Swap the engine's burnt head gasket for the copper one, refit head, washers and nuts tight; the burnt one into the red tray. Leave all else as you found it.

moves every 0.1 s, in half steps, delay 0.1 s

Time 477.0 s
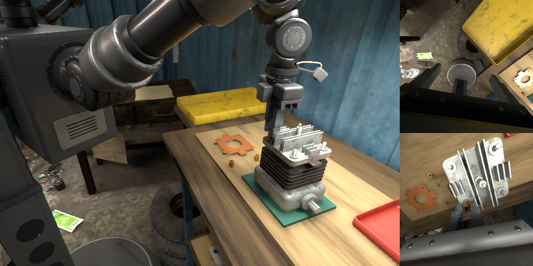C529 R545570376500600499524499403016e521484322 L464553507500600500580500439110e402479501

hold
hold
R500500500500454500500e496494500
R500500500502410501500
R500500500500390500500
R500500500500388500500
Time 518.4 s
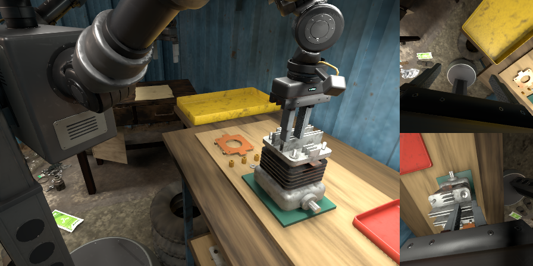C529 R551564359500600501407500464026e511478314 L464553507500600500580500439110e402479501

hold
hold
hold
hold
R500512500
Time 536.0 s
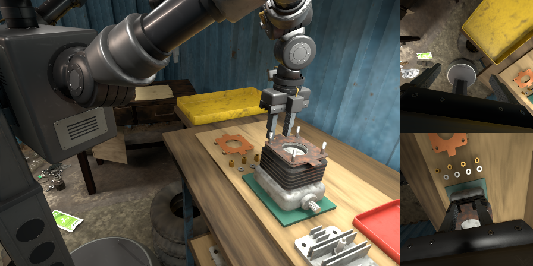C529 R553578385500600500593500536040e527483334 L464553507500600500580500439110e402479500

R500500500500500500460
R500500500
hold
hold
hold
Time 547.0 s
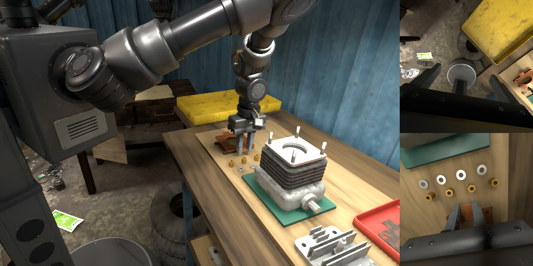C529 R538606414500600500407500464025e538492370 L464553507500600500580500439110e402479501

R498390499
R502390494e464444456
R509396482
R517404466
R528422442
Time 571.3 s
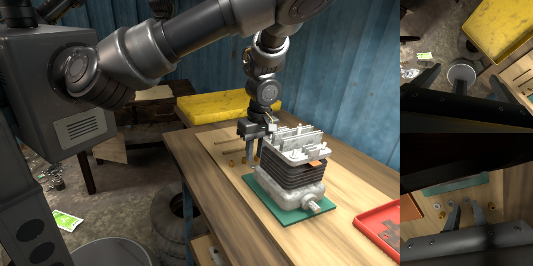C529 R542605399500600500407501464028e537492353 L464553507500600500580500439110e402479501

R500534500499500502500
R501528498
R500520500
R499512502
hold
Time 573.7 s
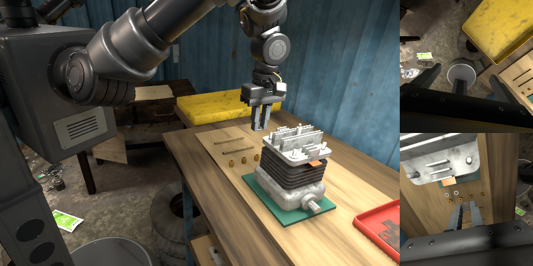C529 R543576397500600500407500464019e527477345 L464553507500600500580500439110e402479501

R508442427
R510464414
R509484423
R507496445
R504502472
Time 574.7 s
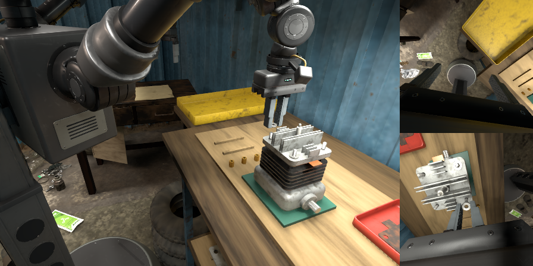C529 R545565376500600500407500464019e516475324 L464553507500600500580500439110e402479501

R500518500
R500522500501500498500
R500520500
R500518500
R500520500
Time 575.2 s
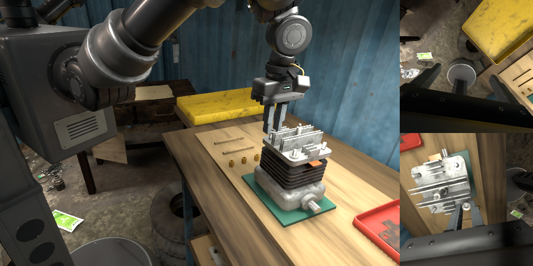C529 R545569376500600500407500464019e518477324 L464553507500600500580500439110e402479501

R500522500
R500522500
R500514500
hold
hold
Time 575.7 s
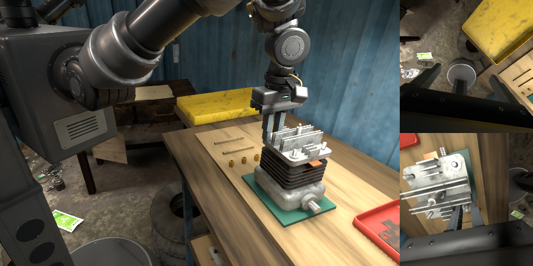C529 R545574376500600500407500464019e520480324 L464553507500600500580500439110e402479501

R497498501500500500510
R500500500500500500506
R500500500
hold
R500496500
R500480500
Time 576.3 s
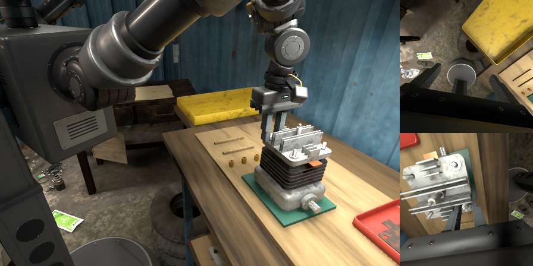C529 R545574376500600500407500464025e520480324 L464553507500600500580500439110e402479501

R500464500
R497456501
R500458504
R510474518
R521492537
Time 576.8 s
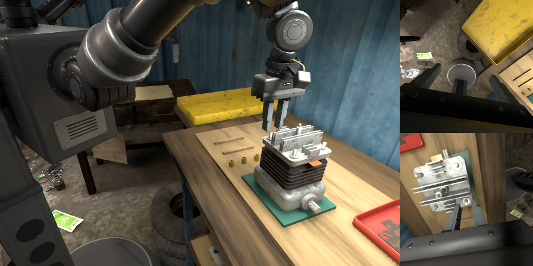C529 R545566377501600500407501464025e516476324 L464553507500600500580500439110e402479501

R536500563
R545502581500500500503
R549510591
R547524589
R542548576
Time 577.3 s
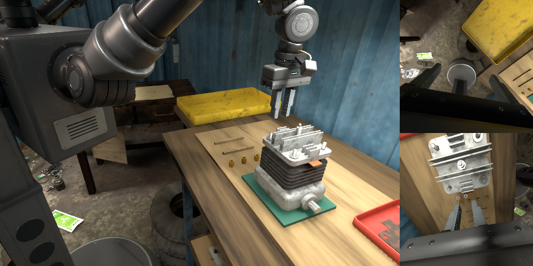C529 R554565393500600500407500464028e523473342 L464553507500600500580500439110e402479501

R533572559
R522592536
R511602516
R504606505
R500604500
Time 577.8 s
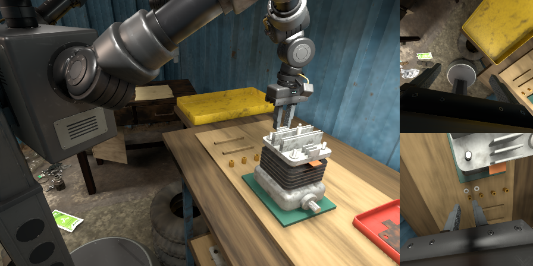C529 R562584406500600500407500464028e533482359 L464553507500600500579500439110e402479501

R499584497
R499560497
R500532500
hold
hold
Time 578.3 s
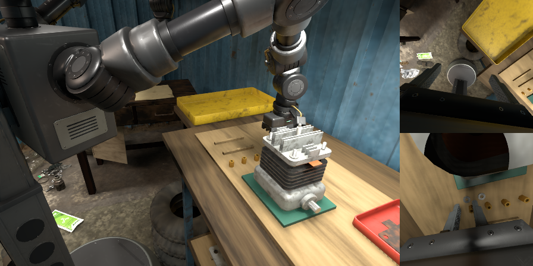C529 R562603406500600500407500464028e539493363 L464553507500600500580500439110e402479501

R498498499
hold
hold
R500512500
R498524499
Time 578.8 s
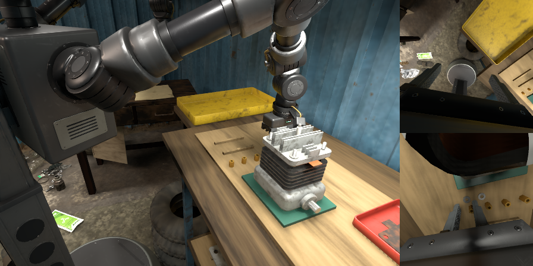C529 R562603406501600500407501464028e539493363 L464553507500600500580500439110e402479501

R498532499
R500534500
R500530500499500502500
R500522500
R500510500
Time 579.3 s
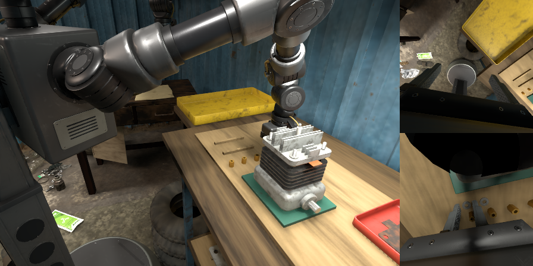C529 R562611406500600500407500464028e541498365 L464553507500600500580500439110e402479501

hold
hold
R500500500500500500473
R500500500
hold
hold
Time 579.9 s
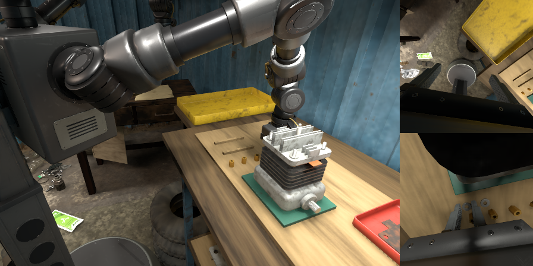C529 R562612406500600500407500464019e541499366 L464553507500600500580500439110e402479501

hold
hold
hold
R500480500e497492486
R500456500
R497428501
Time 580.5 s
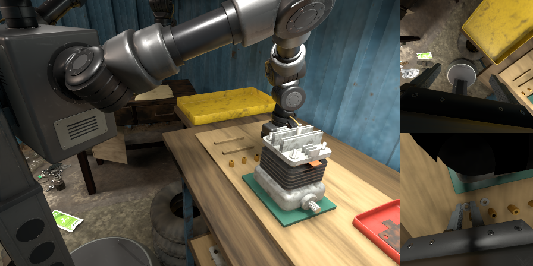C529 R562610406500600500407500464019e541498365 L464553507500600500580500439110e402479501

R497408501
R497396501
R500394500
R500396500
R500398496
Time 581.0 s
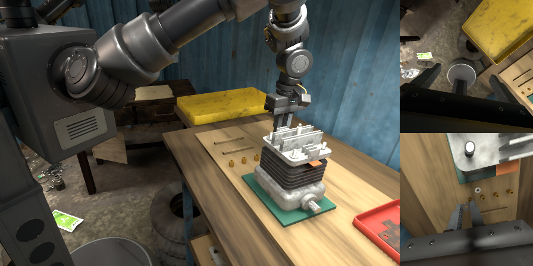C529 R562585406500600500407500464019e534485359 L464553507500600500580500439110e402479500

R506404480
R510416459
R518442431500500500500
R523474408e486498432
R527494398e491510428
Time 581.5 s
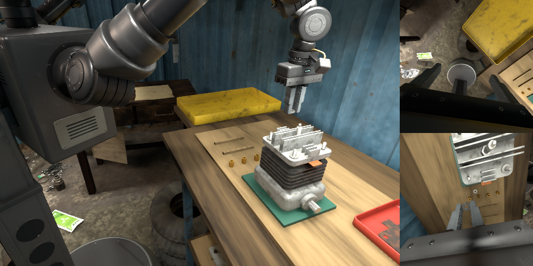C529 R564565396500600500407500464019e525473351 L464553507500600500580500439110e402479501

R528500397e491512433
R527500398
R522500405
R517500421
R513500442
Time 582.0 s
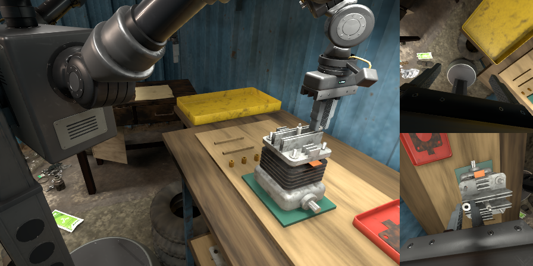C529 R571564370500600501407500464019e522476334 L464553507500600500580500439110e402479501

R508500469
hold
hold
hold
hold
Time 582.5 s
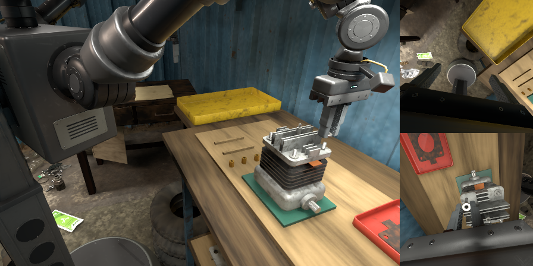C529 R572565364500600500407500464019e521477330 L464553507500600500580500439110e402479501

hold
R501510498
R501518498
R501522498
R500520500
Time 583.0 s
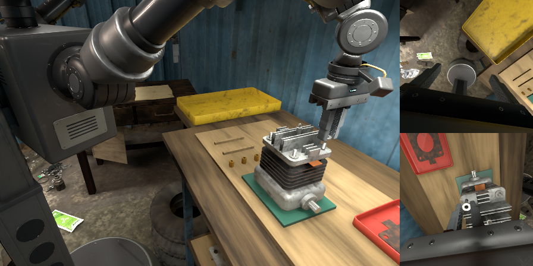C529 R572567364500600500407500464019e522478330 L464553507500600500579500439110e402479501

R500520500
R500520500
R500522500
R500522500
R500514500
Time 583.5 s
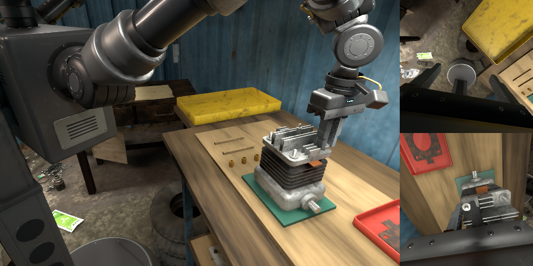C529 R572572364500600500407500464019e524481330 L464553507500600500580500439110e402479501

hold
R498500499
hold
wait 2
R500500500500500500510
R500498500500500500506
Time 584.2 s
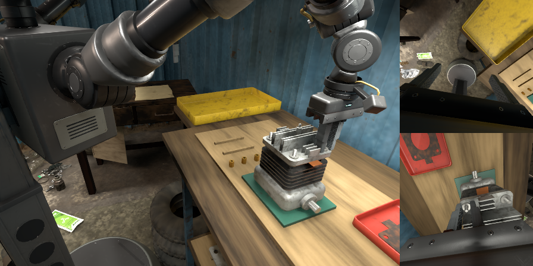C529 R572574364500600500407500464019e524482329 L464553507500600500580500439110e402479501

hold
hold
R500498500
R500482500
R500464500
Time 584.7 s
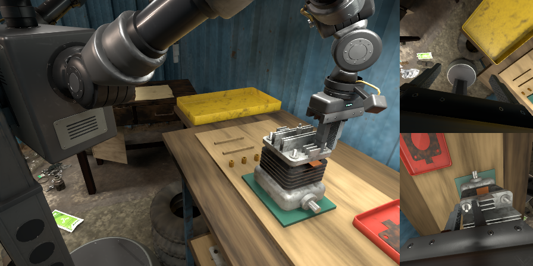C529 R572574364500600500407500464025e524482329 L464553507500600500580500439110e402479501

R499454502
R497458505
R493474519
R487490539500500500503
R477500566
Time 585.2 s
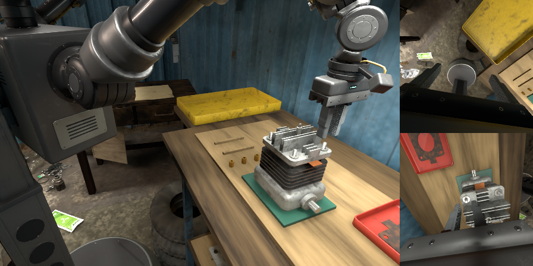C529 R572565365500600500407500464025e521476331 L464553507500600500580500439110e402479501

R465500584
R455500592
R448500593
R443510589
R445524583
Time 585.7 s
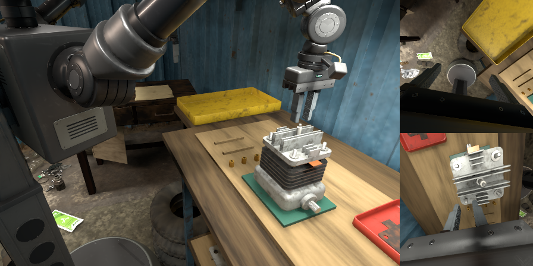C529 R563565386500600500407500464028e523474341 L464553507500600500580500439110e402479501

R454550568
R465576551
R482594529
R492602512
R498606503
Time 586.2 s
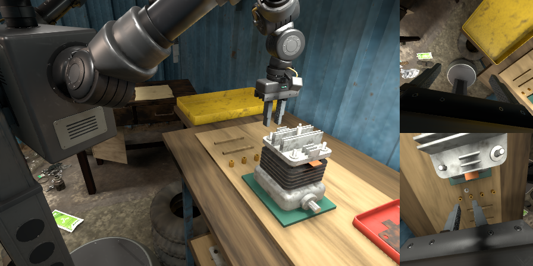C529 R553579402500600499407500464028e529478352 L464553507500600500580500439110e402479501

R500600500
R498582499e530554512
R498558499
R498530499
R500510500
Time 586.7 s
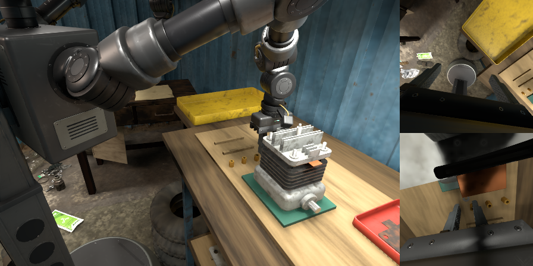C529 R552602402500600500407500464028e538492357 L464553507500600500580500439110e402479501

hold
hold
hold
R501510498
R501524498
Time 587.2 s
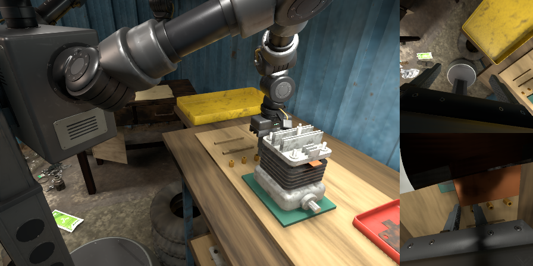C529 R552603402500600500407500464028e538492357 L464553507500600500580500439110e402479500

R500532500
R502534501
R500528500
R500522500
hold
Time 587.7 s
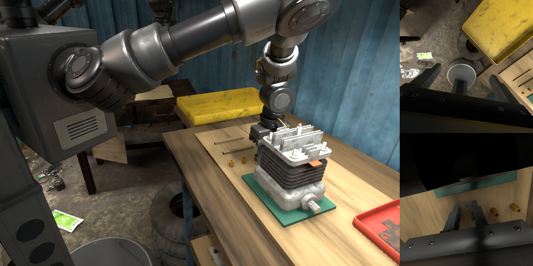C529 R553611402500600500407500464028e540497360 L464553507500600500580500439110e402479500

hold
hold
R498500499500500500473
hold
hold
hold
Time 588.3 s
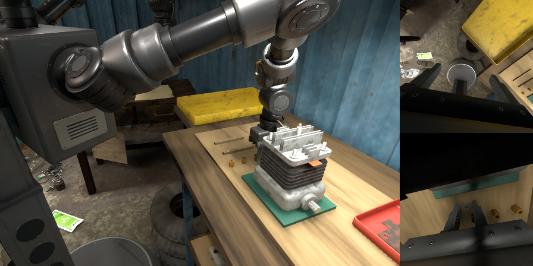C529 R553612402500600500407500464020e541498360 L464553507500600500580500439110e402479500

hold
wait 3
R500480500
R500458500
R499430502
R498412499
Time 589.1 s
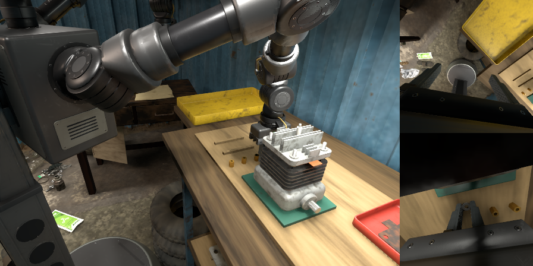C529 R553608402500600500407500464019e539495358 L464553507500600500580500439110e402479500

R500398500
R500396500
R502398497
R505400492
R516408475
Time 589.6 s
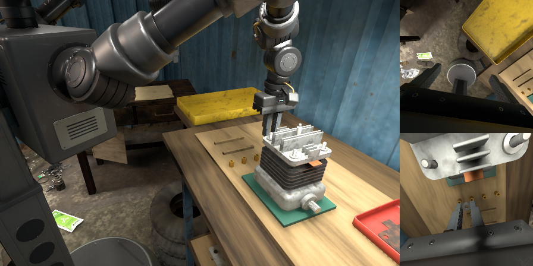C529 R553583402500600500407500464019e531481352 L464553507500600500580500439110e402479500

R528420456
R540442438
R546464427e486496458
R543484437e495506466
R531496456
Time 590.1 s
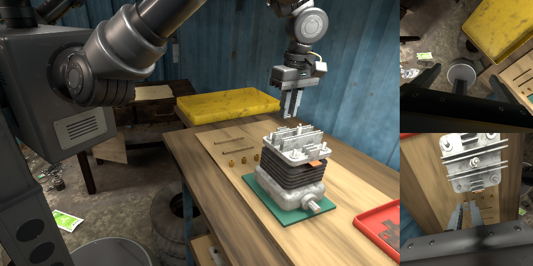C529 R560565390500600501407500464019e523474342 L464553507500600500580500439110e402479501

R517500477
R505500492
hold
hold
hold
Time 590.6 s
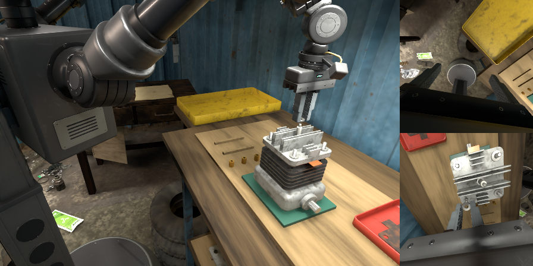C529 R564565384500600500407500464019e523475339 L464553507500600500580500439110e402479501

R500508500
R500518500
R500522500
R500520500
R500520500
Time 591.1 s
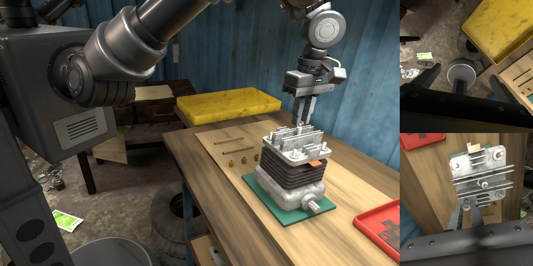C529 R565568384500600500407500464019e524476339 L464553507500600500580500439110e402479500

R500520500
R500522500
R500522500
R500514500
hold
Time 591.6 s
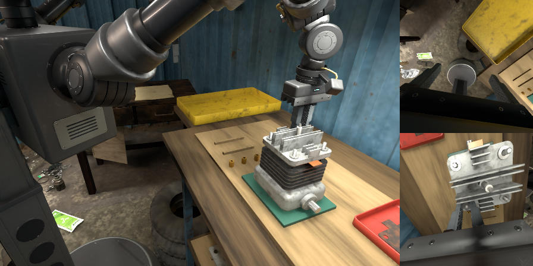C529 R565573384500600500407500464019e526479339 L464553507500600500580500439110e402479501

hold
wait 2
R498500499500500500510
R498500499500500500506
hold
hold
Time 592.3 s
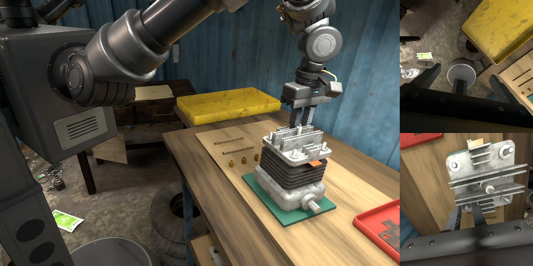C529 R565574384500600500407500464025e527480339 L464553507500600500580500439110e402479501

R500490500
R500472500
R500458500
R499456502
R495466511500496500500
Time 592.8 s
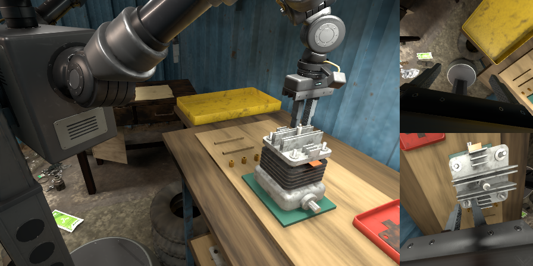C529 R565568384500600500407500464025e525477339 L464553507500600500580500439110e402479501

R493482526498490499500
R488496549500482500500
R482502574500472500500
R479512589500462500500
R477524592500454500500e521510568
